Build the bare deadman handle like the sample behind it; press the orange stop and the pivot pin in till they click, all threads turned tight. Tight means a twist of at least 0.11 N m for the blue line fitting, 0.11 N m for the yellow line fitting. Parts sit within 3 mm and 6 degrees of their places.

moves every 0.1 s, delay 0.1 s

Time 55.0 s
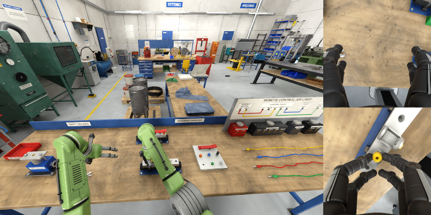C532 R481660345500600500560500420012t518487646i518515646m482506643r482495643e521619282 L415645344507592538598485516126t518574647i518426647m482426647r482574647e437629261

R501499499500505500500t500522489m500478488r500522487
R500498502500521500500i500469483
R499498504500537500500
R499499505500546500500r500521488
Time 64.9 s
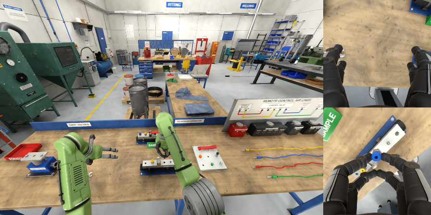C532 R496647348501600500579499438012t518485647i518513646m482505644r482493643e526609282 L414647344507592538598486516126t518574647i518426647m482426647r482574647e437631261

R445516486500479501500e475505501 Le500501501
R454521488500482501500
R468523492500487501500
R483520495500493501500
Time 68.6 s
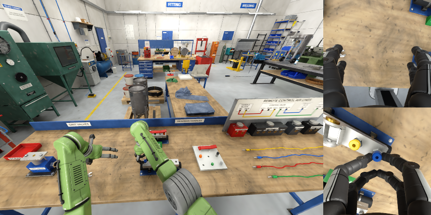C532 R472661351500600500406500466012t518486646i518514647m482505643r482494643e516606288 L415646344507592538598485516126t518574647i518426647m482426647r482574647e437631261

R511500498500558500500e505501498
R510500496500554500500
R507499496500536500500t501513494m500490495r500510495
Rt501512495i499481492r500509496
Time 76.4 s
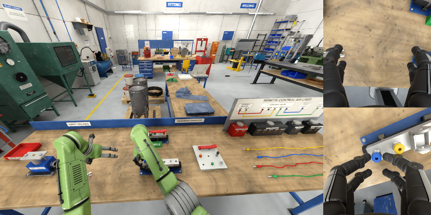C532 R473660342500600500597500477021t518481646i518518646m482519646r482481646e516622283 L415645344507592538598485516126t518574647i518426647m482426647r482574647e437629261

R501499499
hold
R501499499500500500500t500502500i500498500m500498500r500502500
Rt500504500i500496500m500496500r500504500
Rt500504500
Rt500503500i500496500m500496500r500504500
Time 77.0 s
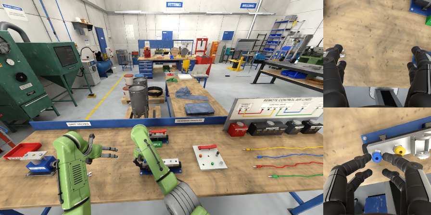C532 R473660342500600500598500482018t518483646i518517646m482517646r482483646e517622283 L415645344507592538598485516126t518574647i518426647m482426647r482574647e437629261

Rt500505498i500493497m500494498r500507498
Rt500511495i500484493m500485494r500515494
Rt500516492i500477488m500480489r500520489
R501499499500501500500m500484492r500515492
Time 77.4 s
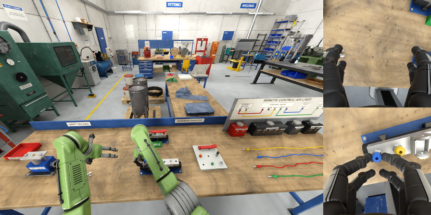C532 R473660342500600500598500482013t518486646i518514646m482506643r482494643e517622283 L415645344507592538598485516126t518574647i518426647m482426647r482574647e437629261

R500499499500506500500t500517493i500476489m500486493r500514493
R498499500500526500500r500513494
R495499501500547500500
R494499503500558500500
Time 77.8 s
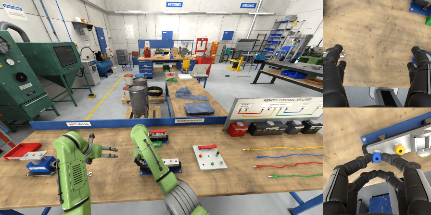C532 R472660343500600500595500468012t518486646i518514646m482505642r482494642e516621284 L415645344507592538598485516126t518574647i518426647m482426647r482574647e437629261

R494499505500560500500i500478490m500487494
R496499506500560500500t500516493m500488494r500512494
R498499507501560500500t500515494i500479491m500489495r500511495
R500499508501561500500t500514494i500480491m500490495r500510495
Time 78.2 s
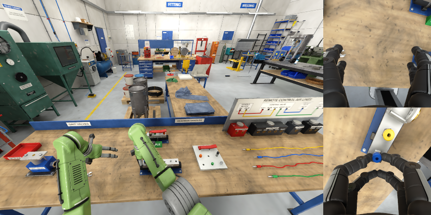C532 R470660345500600499531499405012t518486646i518514646m482505642r482494642e515614285 L415645344507592538598485516126t518574647i518426647m482426647r482574647e437629261

R501499508500561500500m500491496r500510496
R504499508500561500500t501513494i500481492r500509496
R505499507500560500500t501513495i500482493m500492497r500508497
R507499506501560500500t500512495i500483493m500493497
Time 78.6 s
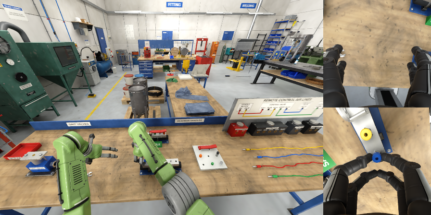C532 R470660349500600499457500410012t518486646i518514646m482506643r482494643e515610287 L415645344507592538598485516126t518574647i518426647m482426647r482574647e437629261

R508499504501561500500r500507497e504492501
R510499502501561500500t500511495i500484493m500494497r500506497e505495500
R510499501500561501500t500510496i500485494m500495498r500505498 Le499502502
R510499499500560501500i500486494e506497499
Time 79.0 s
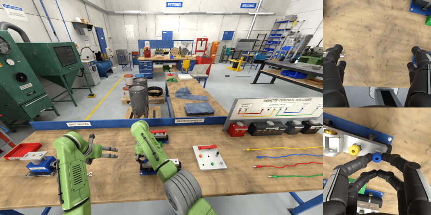C532 R473661351500600500401500484013t518486646i518514646m482506643r482494643e517606287 L415646344507592538598485516126t518574647i518426647m482426647r482574647e437630261

R510499498500556500500i500486495m500496498r500504498e505499498
R506499498500537500500
R503499498t500509496i500487495
hold
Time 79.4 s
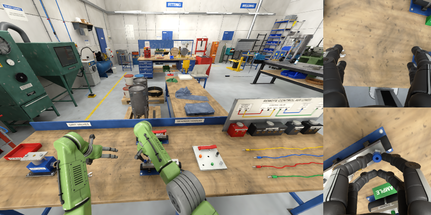C532 R476661351500600500410500545013t518486646i518515646m482506643r482494643e518606286 L415646344507592538598485516126t518574647i518426647m482426647r482574647e437631261

hold
R501499500500499500500t500507498i500490497m500497499r500503499
R500499500500494500500t500503499i500497499m500499500r500501500
R497499500500475500500t500499500i500501500m500501500r500499500
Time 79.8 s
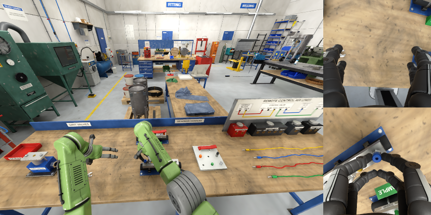C532 R476661351500600500411500546013t518485646i518514646m482506643r482494643e518606286 L415646344507592538598485516126t518574647i518426647m482426647r482574647e437631261

R494499500500454500500i500501500m500501500r500499500
R492500500500442500500t500498500i500502500m500502500r500498500
R492500498500439500500t500498500i500502500m500503500r500497500
R493499496500439500500t500498500i500502500
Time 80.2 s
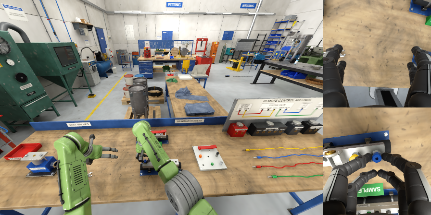C532 R473661351500600500400500494017t518483647i518516647m482508644r482492644e516608287 L415646344507592538598485516126t518574647i518426647m482426647r482574647e437631261

R493499494500439500500m500505501r500495501
R495499492500440500500m500507502r500494502
R496499491500440500500i500501500m500507502r500494502e497514498 Le500499501
R498499490500440501500m500505502r500495502
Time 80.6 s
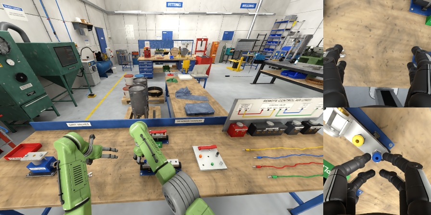C532 R470661349500600500440500420021t518481647i518518647m482513645r482487645e515611287 L415646344507592538598485516126t518574647i518426647m482426647r482574647e437631261

R500500490500439501500m500503501
R502499490500440500500m500502501r500498501
R503500490500440500500
R505499491500440500500r500499500
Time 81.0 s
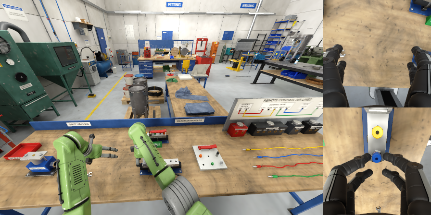C532 R470660346500600500521500402022t518481647i518519647m482518646r482482646e515616286 L415645344507592538598485516126t518574647i518426647m482426647r482574647e437630261

R507500492500440500500
R508500494500440500500
R509500495500443500500
R507499497500463500500
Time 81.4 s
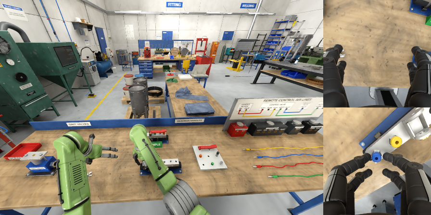C532 R472660343500600500587500451022t518481647i518519647m482518647r482482647e516621284 L415645344507592538598485516126t518574647i518426647m482426647r482574647e437630261

R503499498500485500500
R501499499
R501500499
Rt500503500i500497500m500497500r500503500
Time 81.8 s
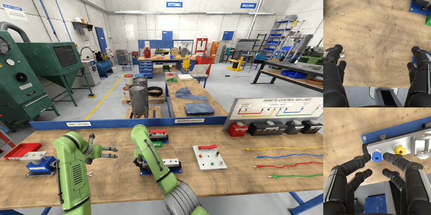C532 R473660342500600500598500482022t518481647i518519647m482518647r482482647e516622283 L415645344507592538598485516126t518574647i518426647m482426647r482574647e437630261

Rt500505500i500494500m500495500r500505500
Rt500502500i500497500m500498500r500502500
Rt500505498i500493498m500493498r500506498
Rt500511495i500485493m500485494r500514494
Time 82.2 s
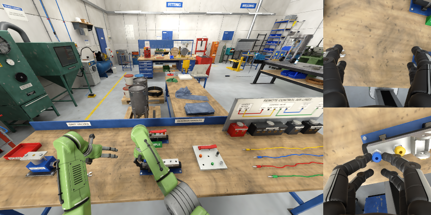C532 R473660342500600500598500482015t518484647i518516647m482514646r482486646e517622283 L415645344507592538598485516126t518574647i518426647m482426647r482574647e437630261

Rt500516493i500477489m500478490r500521490
Ri500479490m500484492
R501498499500501500500t500516493i500478490r500513494
R500498499500506500500t500515494i500479491r500512495
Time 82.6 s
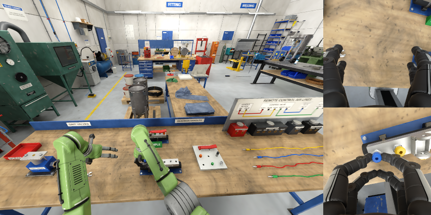C532 R473661342500600500598500482012t518486646i518514646m482505643r482494643e517622283 L415645344507592538598485516126t518574647i518426647m482426647r482574647e437630261

R497499500500526500500t500514494i500480491m500490495r500511495
R495499502501546500500i500481492r500510496
R494498504501558500500t500512495i500483493m500492496r500508496
R495498505500560500500m500493497r500508497
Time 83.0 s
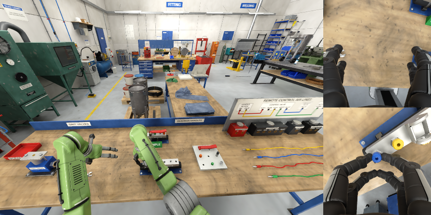C532 R471661343500600500581500442012t518486646i518514646m482505643r482494643e516620284 L415645344507592538598485516126t518574647i518426647m482426647r482574647e437630261

R496499507500561500500t501511496i500485494r500507497
R498499508500561500500m500494497r500506497
R500498508501561500500i500486494
R502498508501560500500t500509496i500487495m500495498r500505498
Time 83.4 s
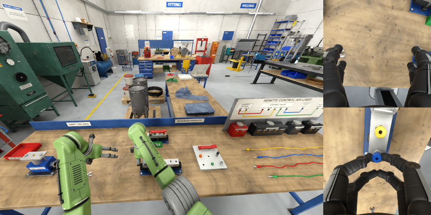C532 R470661346500600499509499400013t518486646i518514646m482506643r482494643e515614286 L415645344507592538598485516126t518574647i518426647m482426647r482574647e437630261

R504499508501560500500i500488495m500496498r500504498
R506499507500560501500t500508497m500497499r500503499
R508498505500561501500i500488496
R509499504500561500500
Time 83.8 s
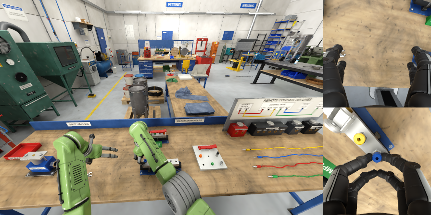C532 R471661350499600500431499428013t518486646i518515646m482506644r482493643e515609287 L415645344507592538598485516126t518574647i518426647m482426647r482574647e437630261

R509499503500560500500e503492501
R510499501500560500500i500489496m500497499r500503499e504495500
R510499499500561500500t500507497m500498499r500502499e505496498 Le500500500
R510499497500557500500i500490496e504499498
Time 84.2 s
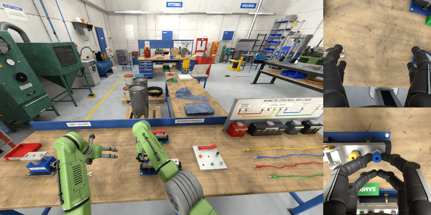C532 R475662351500600500401500515013t518486646i518515647m482506644r482493644e517606287 L415646344507592538598485516126t518574647i518426647m482426647r482574647e437630261

R507499497500537500500m500499499r500501499
R503499498500515500500t500506498r500501500
Rt500507497m500498499r500502499
Rt500508497i500487495m500496499r500504499
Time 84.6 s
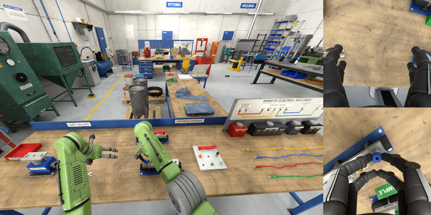C532 R476662351500600500412500547013t518486646i518515647m482506644r482493644e518607286 L415646344507592538598485516126t518574647i518426647m482426647r482574647e437630261

Rt500507498i500491497m500497499r500503499
R501498499500499500500t500502500i500497499m500499500r500501500
R500498499500494500500t500499500i500501500m500501500r500499500
R497499500500474500500t500499500i500501500m500502500r500498500
R494499501500453500500t500498500i500502500m500502500r500497500
R492499500500442500500t500498500i500502500m500503500r500497500
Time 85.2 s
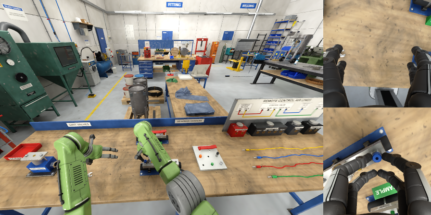C532 R475661351500600500406500533017t518484647i518516647m482508644r482492644e518607286 L415646344507592538598485516126t518574647i518426647m482426647r482574647e437630261

R492500498500440500500t500497499i500503499m500503500r500497500
R493500496500440500500i500502500m500505501r500495501
R494500494500440500500t500499500i500501500m500506502r500494502
R495499492500440501500m500506502r500494502e496513499
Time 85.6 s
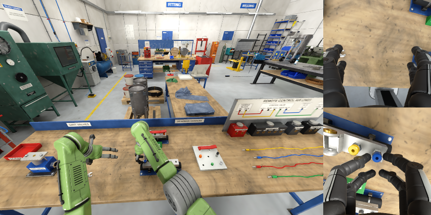C532 R472662351500600500412500453022t518481646i518519646m482511644r482488644e515610288 L415646344507592538598485516126t518574647i518426647m482426647r482574647e437630261

R496499491500439500500m500505502
R498499490500440500500r500497501
R499498490500440500500
R502500490500439500500m500501500
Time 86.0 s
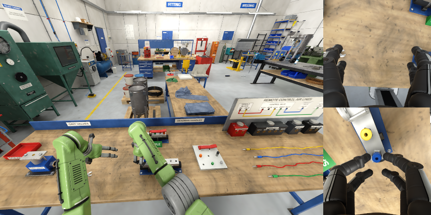C532 R470660348500600500478500402022t518481647i518519647m482517647r482483646e514613287 L415645344507592538598486516126t518574647i518426647m482426647r482574647e437629262

R504500490500439500500m500501500
R506500491500440500500
R507500492500440500500
R508500493500439500500
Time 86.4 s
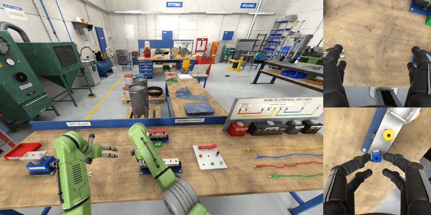C532 R471660344500600500559500419022t518481647i518519647m482518647r482482646e515618285 L415645344507592538598485516126t518574647i518426647m482426647r482574647e437630262

R508499495500443500500
R506499497500463500500
hold
hold
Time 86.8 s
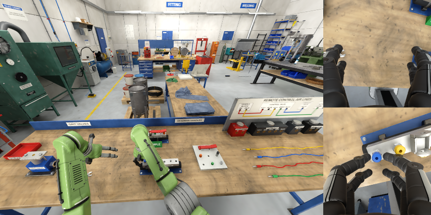C532 R473660342500600500598500480022t518481647i518519647m482519647r482482646e516622283 L415645344507592538598485516126t518574647i518426647m482426647r482574647e437630262

hold
Rt501506500i500495500m500495500r500505500
R501499499500500500500
Rt500502500i500498500m500498500r500502500
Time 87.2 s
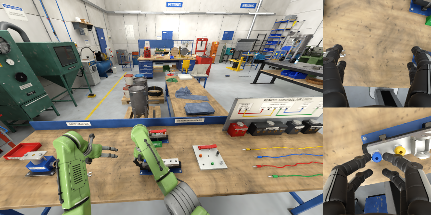C532 R473660342500600500598500482016t519485647i518516647m482515647r482485647e517622283 L415645344507592538598485516126t518574647i518426647m482426647r482574647e437630262

Rt500505497i500493497m500493497r500506497
Rt500511495i500484493m500485493r500514494
Rt500514494i500480491m500482492r500518492
R501499499500501500500t500515493i500478490m500484492r500516492
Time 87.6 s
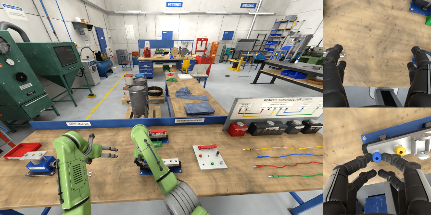C532 R473660342500600500598500482013t518486646i518515646m482506643r482493643e517622283 L415645344507592538598485516126t518574647i518426647m482426647r482574647e437630262

R501499499500502500500t500515493r500513494
R499499500500515500500t500516493m500487494
R496499501500537500500t500515494i500479491m500488495
R494499503500553500500r500512495
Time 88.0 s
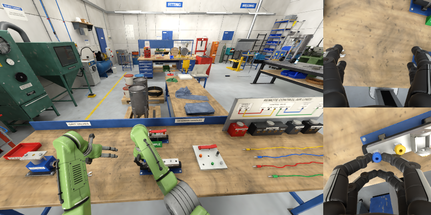C532 R472660343500600499591500459012t518486646i518514646m482505643r482494643e516620284 L415645344507592538598485516126t518574647i518426647m482426647r482574647e437630262

R494499505500559500500t500514494i500481492m500489495r500511495
R496499506501560500500t500513495i500482493m500491496r500509496
R497499507501561500500t500511496i500484494m500493497r500507497
R499499507500561500500t500510496i500486494m500495497r500506497
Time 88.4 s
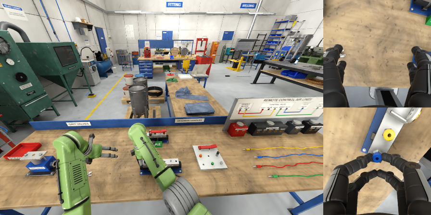C532 R470660345500600500531500405012t518486646i518515646m482505643r482494643e515615285 L415645344507592538598485516126t518574647i518426647m482426647r482574647e437630262

R501499508500561500500t500509496i500487495m500496498r500504498
R503499508501561500500t500507497i500490496m500498499r500502499
R505499507501560500500m500499499r500501499e501491504
R506499506500560501500e502493504
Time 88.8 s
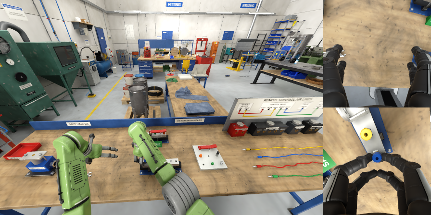C532 R470660349500600500448500415013t518486646i518515646m482506643r482493644e515610287 L415645344507592538598485516126t518574647i518426647m482426647r482574647e437630261

R508499505500561501500t500508497i500489496m500497499r500503499
R509499504500561500500t500510496i500487495m500494498r500505498
R510499502500560500500t500511496i500485494m500493497r500507497
R510499500500560500500
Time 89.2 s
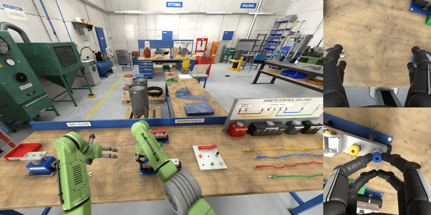C532 R473661351500600500401500483013t518486646i518515646m482506643r482493643e516607287 L415646344507592538598485516126t518574647i518426647m482426647r482574647e437630261

R510499498500561500500t501510496i499486495m500495498r500506498e505496497
R508499498500548500500t501509496i499487495m500496498r500504498e504501498
R505499498500525500500t500508497i499488496m500497499r500503499e502502499
Rt500507497i499489496m500498499r500502499e500500501
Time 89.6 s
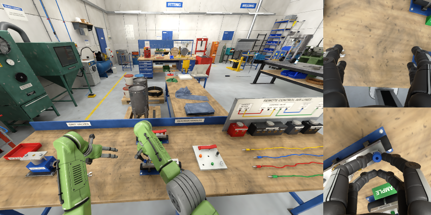C532 R476661351500600500410500545013t519486646i518515646m482506643r482493643e518606286 L415645344507592538598485516126t518574647i518426647m482426647r482574647e437630261

Ri499489496
R501499499500500500500i499490496m500498499
Ri499490496
R501499499i499489496
Rt500504499i500495499m500499500r500501500
R501499499500498500500t500499500i500500501m500499500r500500501
R499499500500485500500i500501500m500501500r500499500
